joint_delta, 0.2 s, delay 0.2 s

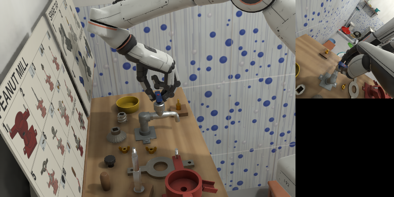R joints 43 37 74 -64 126 103, 395 -438 144, 0 1 -100, -99 16 0, 14, tips 21 49 176, 34 85 178, 9 84 177, -14 57 92, -30 56 83. Torso joints 464. Base. Camera 654 479 668, -21 -85 -49, -96 28 -9

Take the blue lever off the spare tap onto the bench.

R500498498496507495487t504538484i497480493m499483492r500500494l501501495 B500500500
